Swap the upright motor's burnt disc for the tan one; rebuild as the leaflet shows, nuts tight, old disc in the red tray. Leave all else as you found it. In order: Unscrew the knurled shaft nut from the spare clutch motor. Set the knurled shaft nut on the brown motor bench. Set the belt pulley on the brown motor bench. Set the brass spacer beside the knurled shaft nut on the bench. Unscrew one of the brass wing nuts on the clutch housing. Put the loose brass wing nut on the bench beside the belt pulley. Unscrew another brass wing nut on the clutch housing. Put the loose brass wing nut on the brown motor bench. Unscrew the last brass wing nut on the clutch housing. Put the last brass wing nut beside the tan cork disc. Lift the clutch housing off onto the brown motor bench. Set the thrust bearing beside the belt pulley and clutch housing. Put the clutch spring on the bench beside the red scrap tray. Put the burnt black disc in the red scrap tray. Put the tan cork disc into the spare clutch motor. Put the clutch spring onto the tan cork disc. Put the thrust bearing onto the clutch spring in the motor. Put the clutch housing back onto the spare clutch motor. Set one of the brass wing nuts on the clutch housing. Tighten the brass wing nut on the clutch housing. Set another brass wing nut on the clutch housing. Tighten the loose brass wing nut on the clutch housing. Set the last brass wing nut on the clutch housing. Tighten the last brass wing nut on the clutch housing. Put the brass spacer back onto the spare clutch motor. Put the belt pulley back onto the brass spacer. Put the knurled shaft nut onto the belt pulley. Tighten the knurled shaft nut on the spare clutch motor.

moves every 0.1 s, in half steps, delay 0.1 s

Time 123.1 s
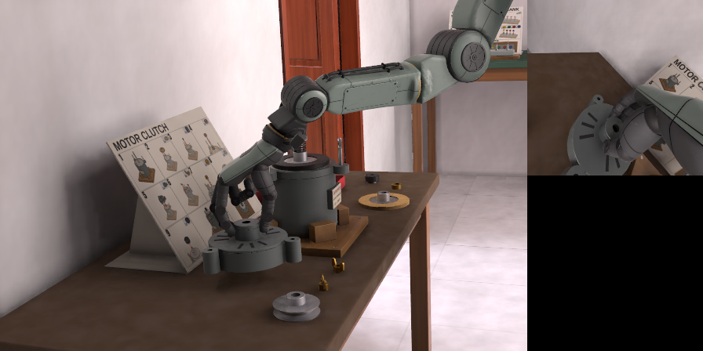C514 R484611593501600500400501507040t520526649i531585650m508585650r487552567e593540629

R500540502t503526493i498486496m500489496
R500520502t501509498i499495499m500496499
R502502502t500499500i500501500m500501500
hold
Ri500501500m500501500
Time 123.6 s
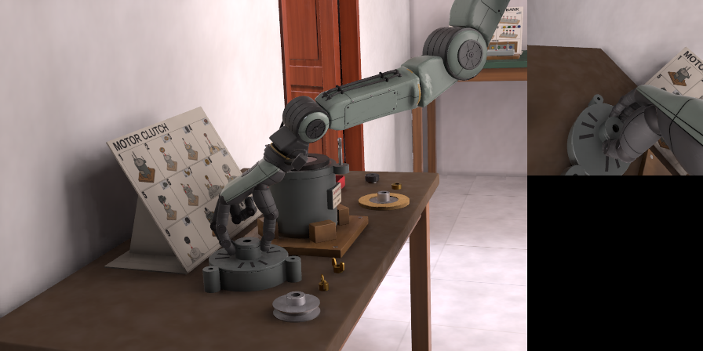C514 R484619593500600500400500507044t520524649i532587650m508587650r487552567e591539628

Rt500499500
Rt500498500i500502500m500503500
Rt500494500i499506500m500507500r500498504
Ri499508500m500508500r500497507
Ri499505500m500503500r500498509
Rt500499500i500501500r500499507
Ri500499500r500500505
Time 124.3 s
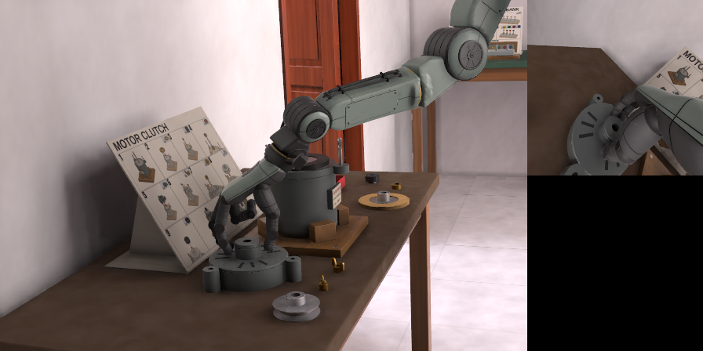C514 R484619593500600500400500508058t520518649i531595650m508595650r487549574e592539628

hold
R500500500r500500502
hold
hold
R500480500
R500458502
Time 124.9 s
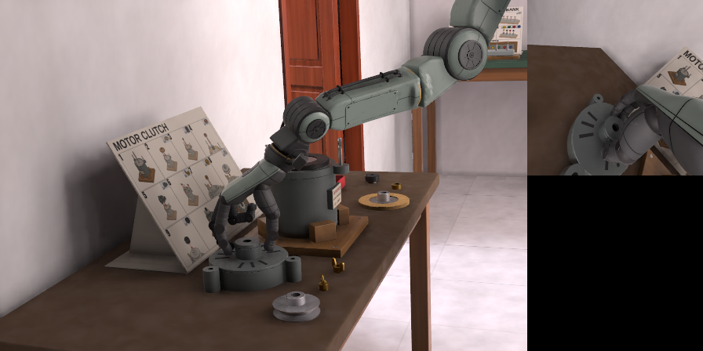C514 R484618593500600500400500508057t520518649i531594650m508594650r487549580e592539628

R503436509
R509424518i500499500
R521424536t500501500m500499500
R529426551t500502500i500498500
R532430559t500504500i500497500m500498500
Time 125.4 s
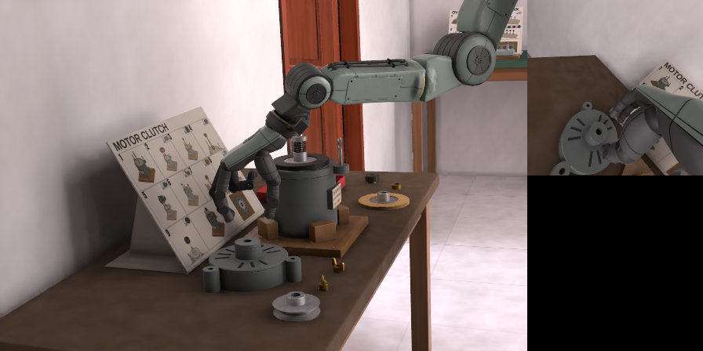C514 R486601598499600500400499508057t520518649i531594650m508594650r487549580e598543632

R531432561t500501500i500498500
R533432564
R533432562t499500500m500499500
R533432562t500501500
R533432564i500499500m500499500
